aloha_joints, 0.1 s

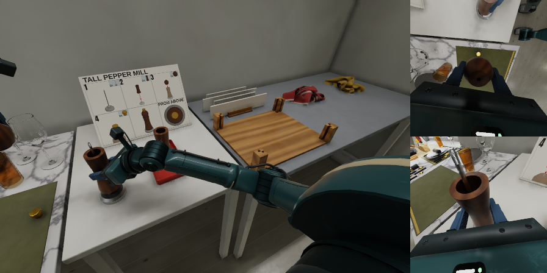R joints 41 25 -50 99 37 -43 11, 575 5 115, 65 62 -44, 69 -72 0, 45. L joints 102 14 -83 44 -89 105 105, 606 157 277, -1 1 -100, -96 26 1, 57. Torso joints 329. Base. Camera 102 -48 511, 67 -44 -60, -55 -83 0
[1.776, 0.250, -1.454, 0.772, -1.554, 1.840, 1.841, 0.52, 0.715, 0.431, -0.876, 1.729, 0.642, -0.759, 0.201, 0.41, 0.329, 0.000, 0.000, 0.000]

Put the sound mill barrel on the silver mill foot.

[1.777, 0.250, -1.454, 0.773, -1.554, 1.841, 1.842, 0.43, 0.708, 0.434, -0.875, 1.737, 0.637, -0.758, 0.204, 0.33, 0.329, 0.000, 0.000, 0.000]
